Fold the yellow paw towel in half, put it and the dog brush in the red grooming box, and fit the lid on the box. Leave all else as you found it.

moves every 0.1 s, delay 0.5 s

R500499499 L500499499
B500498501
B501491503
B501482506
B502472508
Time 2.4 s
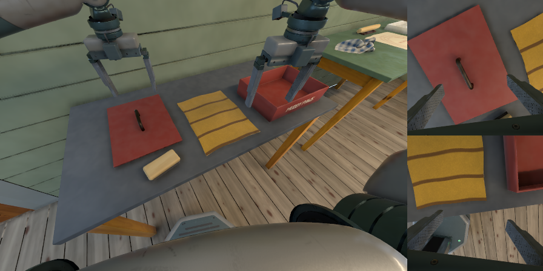C552 R551571340500600500598500519128e631516317 L436575360500600500598500519128e373521304

B503464511
L502499499 B504455514
B504448516
B504442518
B505437520
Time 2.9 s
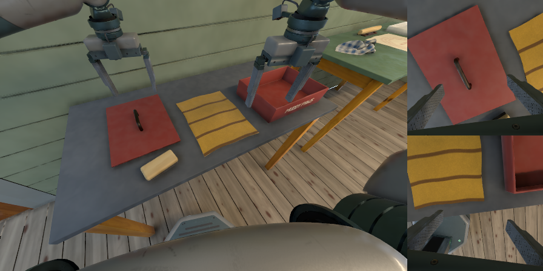C552 R551570340500600500598500519128e631516316 L437576360500600500598500519128e373521304

B506433521
B506430522
B506428523
B506426523
B506427523
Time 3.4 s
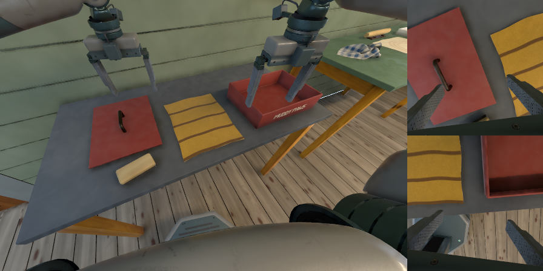C552 R551571340500600500598500519128e632516317 L436576360500600500598500519128e374521304

B506429522
B506432522
B505436520
B505442519
B504448516
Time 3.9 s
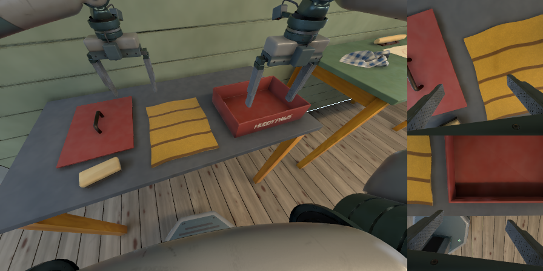C552 R551571340500600500598500519128e628517315 L436576360500600500598500519128e370521304

B504455514
B503463512
B502471509
B501480506
B501490503
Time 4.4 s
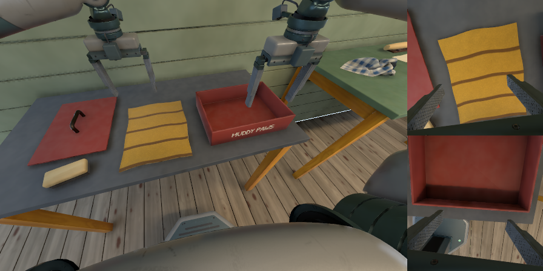C552 R551571340500600500598500519128e629516315 L436575360500600500598500519128e370521304

hold
hold
hold
hold
R499500499500501500494 L501499498500501500495
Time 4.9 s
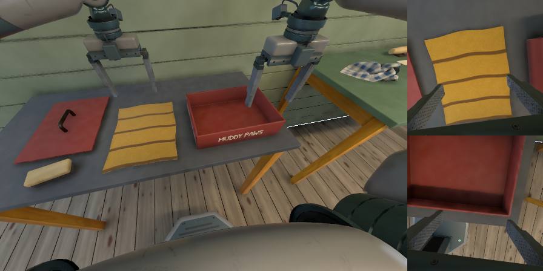C552 R550571340500600500598500519128e630516316 L436575359500600500598500519128e372521304

R491502497500505500500 L497502494500505500500
R480505494500510500490 L494505488500509500493
R470508491500517500500 L491509482500515500500
R463510489500521500491 L490511478500519500492
R460512488500523500500e468484521 L489512476500521500500
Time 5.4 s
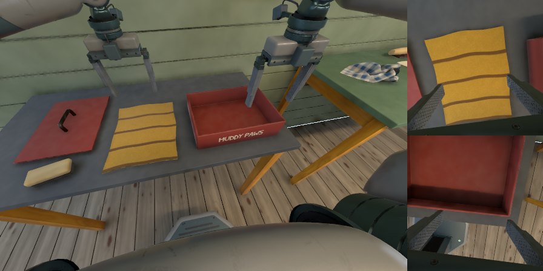C552 R551571340500600500598500519128e631516317 L436575360500600500598500519128e373521304

R459512488500523500492e464483521 L489512475500521500492
R459512488500523500500e464483520 L489513474500521500500
R459512488500524501491e462485519 L489513474500522500492
R459512488500524501500 L490513474500522500500
R459513488500524501492 L490512475500522500493
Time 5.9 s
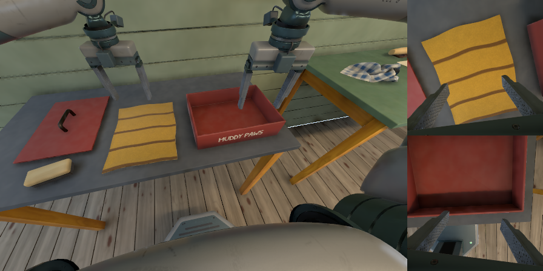C552 R541574338500600500600500499106e625514321 L434579354500600500600500501108e369524302

R459513488500523501500 L490512475499522500500
R459513488501523501491 L490513475499522500492
R459512489501524501500e454487514 L489513475499522500500
R459512488500524500492e453487512 L490513474500522500492
R460512488500524500500e452488510 L489512474500521500500
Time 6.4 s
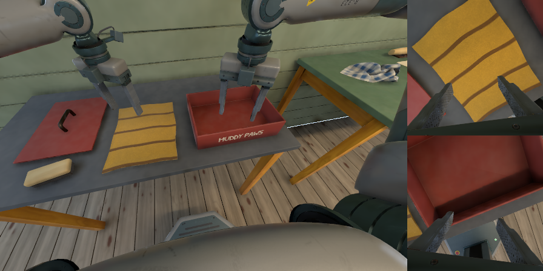C552 R524579333500600500594499465080e610506329 L429584344500600501595501470084e362528295

R460513488500523501491e452491509 L490512474500521500492
R460513488500523501500 L490512475500521500500
R461512489500524501492 L491512476499522500493
R466510490500524501500 L492511479499522500500
R474508492500524501492 L494508483499522500492e492507489
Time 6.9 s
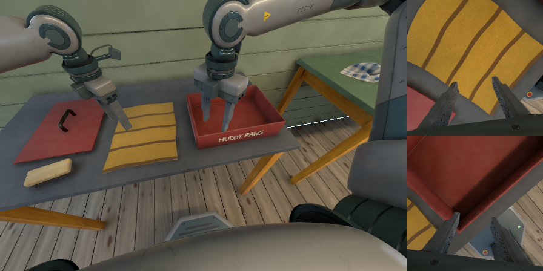C552 R507585328501600500576499435064e591501336 L425590333500600500581500441069e355534289

R481507494501523501500 L495506486500522500500e493503489
R485506495501523501495 L496506488500522500492e495503491
R485507495500520501500 L497506489500522500500e494507492
R482508495500516500500 L497506489500521500496e495508493
R478513494 L496507488500518500500
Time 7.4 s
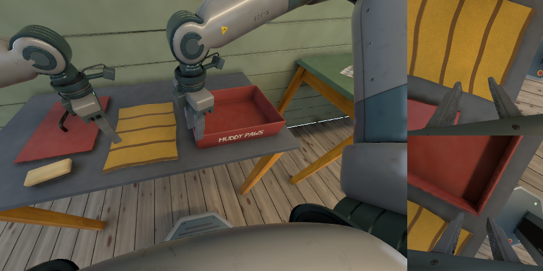C552 R491590324501600500549499413039e571497339 L421596324500600500558500419046e349538281

R474518492500504500500 L495509485500514500500
R473523491e464510505 L493513481500509500500
R474526492 L492517477
R477529493 L491522476
R479531493 L491524476
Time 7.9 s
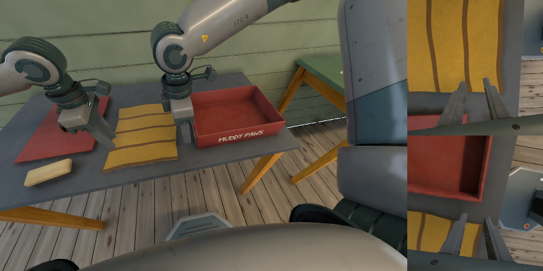C552 R484593322500600500523500403034e561494339 L419598320500600500533500405034e346540277

R482530495 L493525480
R486528495 L495524484
R492519497 L497516490
L499508495
R500502499
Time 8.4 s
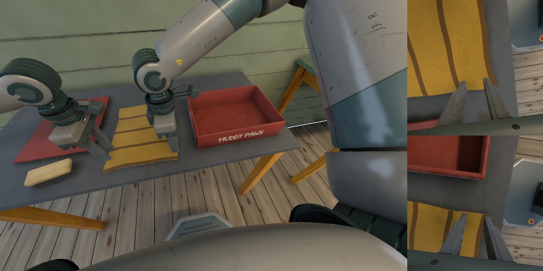C552 R472604319501600500520500402034e546498340 L416606311500600500520500402034e343544270

hold
hold
hold
hold
hold
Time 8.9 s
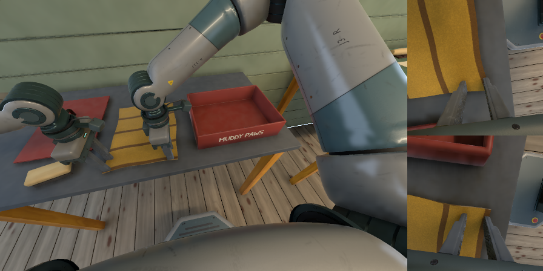C552 R467613318500600500520500402034e537504342 L414613306500600500520500402034e340549264

R502498499 L502498499
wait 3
L501499499
R501500500 L501500499
R501501500 L502501499
R501503500 L502502499
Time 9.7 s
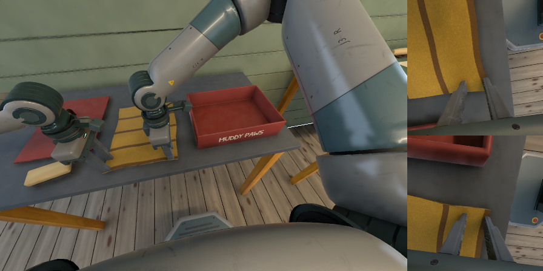C552 R467613318500600500520500402034e537504342 L414613306500600500520500402034e340549265

R501503499 L502503499
R501503499 L501503499
R501503499 L501503499
hold
R501502499500500500493 L501502499500500500493
R501502500 L501502500
R501502501500500500493 L500501502500500500493
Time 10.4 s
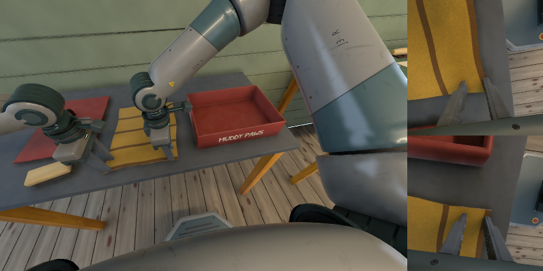C552 R467614318500600500520500402034e537505342 L414614306500600500520500402034e340550265

R501502502 L500501503
R501502503500500500493 L500502503500500500492
R500502504 L500502503
R500502504500500500495 L500502503500500500494
R500502504 L500502503
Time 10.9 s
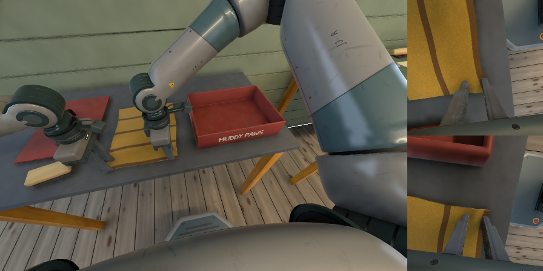C552 R467615318500600500520500402020e537505343 L414615306500600500520500402021e340550265

R501502504500500500495 L500502503
R501502504 L500502504500500501495
R501502504 L499501504
L499502504
R501503503 L499502504
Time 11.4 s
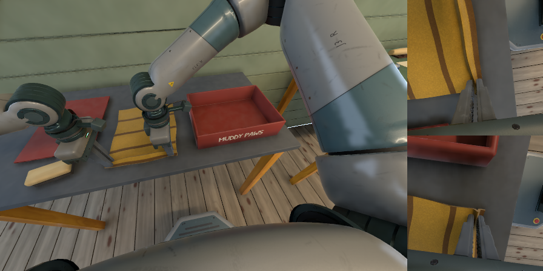C552 R467615319500600500520500402007e537505343 L414614308501600500520500402007e340550265

hold
R501502502
hold
hold
hold
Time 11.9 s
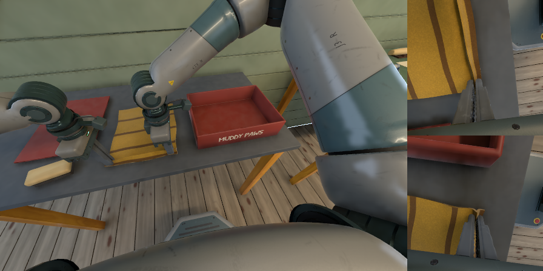C552 R467614321500600500520500402005e538506343 L413614309500600500520500402005e340550266

R500488506 L500487506
R498472513 L498471513
R496454523 L497454522
R496445529 L496445529
R494446539 L494446539
R492453548e509493498 L492452549500499500500
R489464557e502502501 L490464557
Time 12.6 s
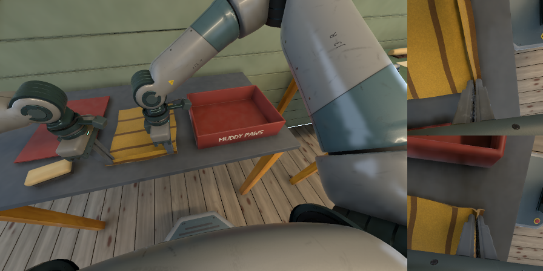C552 R467614322500600500520500402005e538506343 L413614310500600500520500402005e341550266

R488475563500499500500e495509504 L489476563e519487531
R488491563e489519508 L489491563501499501500
R489504561e485524510 L489504562
R491518555e483529511 L490517556
R491527550e482533511 L491527551
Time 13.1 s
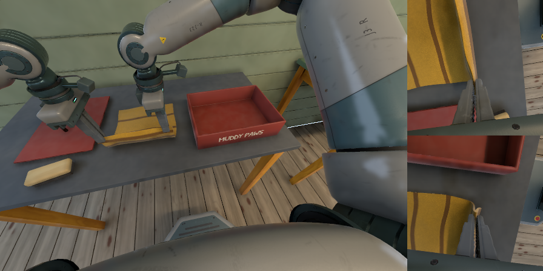C552 R464594335500600500520500402004e545501342 L411594323500600500520500402005e344541273

R492535545e481535510 L492535545
R493539541 L493539541
R494538535 L495538535
R495533528502499501540 L496533528501499501540
R497521517 L497522518
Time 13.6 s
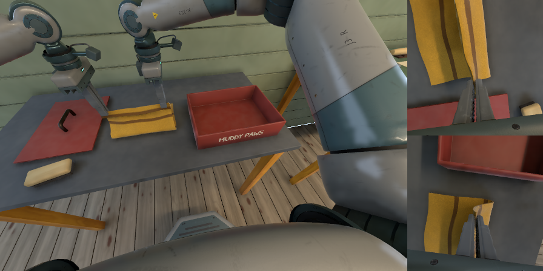C552 R459590360500600498521498402004e541507344 L406590349501600499521499402005e352539285

R499510508
R500502502501500500500
R501497499 L501497499
R501486497 L501486497
R502474494501500500500 L502473494501500500500
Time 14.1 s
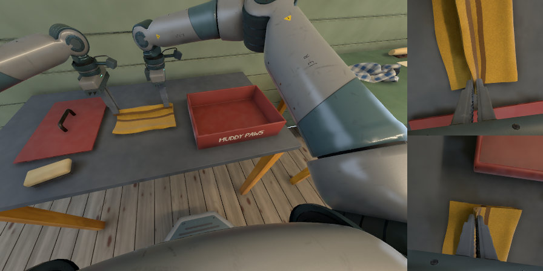C552 R456605377500600499521499402012e534521347 L403605365500600499521499402021e358545294

R503469481504500501500 L506468481504500501500
R505473465508500502492 L510472466508500502491
R506484451511500503500e520462489 L513485452511501502500e474494466
R507495444512500503500 L514495446512500502500
R507505448511500503500 L514506449511500502500
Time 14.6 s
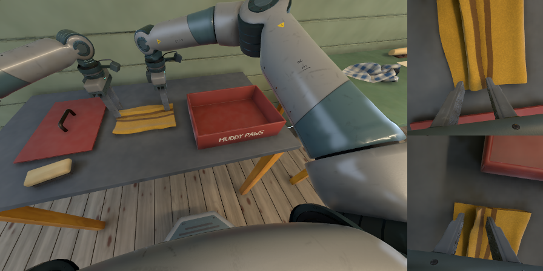C552 R455608379500600500522500402044e533523348 L402607368500600500522500402045e359547295

R507513457510500502500 L512513458510500502500
R505521470 L510522471
R504528480 L507529481
R502531489 L504532489
R501530495 L502529495
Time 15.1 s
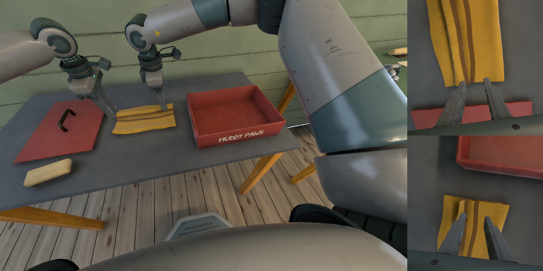C552 R456598366497599511521512403036e539508344 L405597354497599511522512403036e351542284

R501520497 L501519498500500500500
hold
R501501499 L501502499
hold
hold
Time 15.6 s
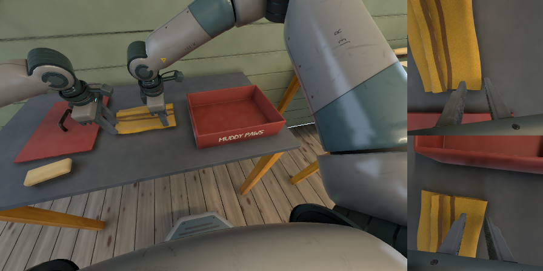C552 R458607353496598520521521405036e538505343 L409607342495598520521521405036e346547277

hold
R504500500 L503500500
R510501500 L507501500
R512503500 L508502501
R510503500 L507502501
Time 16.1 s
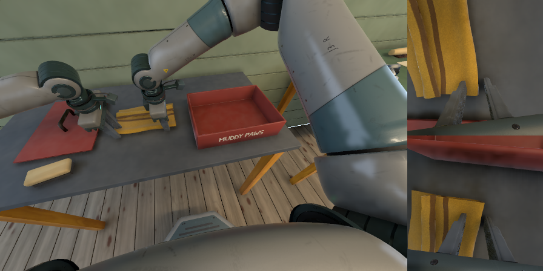C552 R458612353496598520521520404036e537508344 L409612342495598520521521405036e346550276

R505503499 L503503501
R502503500 L501503500
R501503500 L500503500
R501503500 L501502500
R501504500 L501503501
R501503500
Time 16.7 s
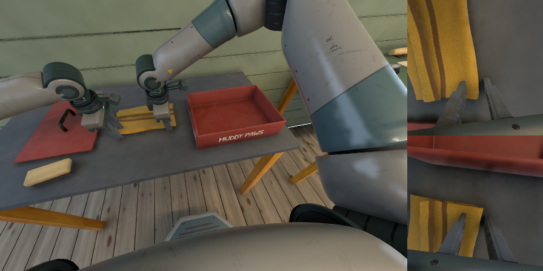C552 R461613353496598520521521404036e540508344 L411613342495598520521521405036e346550278

R501503501500500500493 L501503501500500500493
R500502502 L501502502
R500502503501500500492 L500502504501500500488
R500502504 L500501504
R500501503501500500493 L500500504501500500492
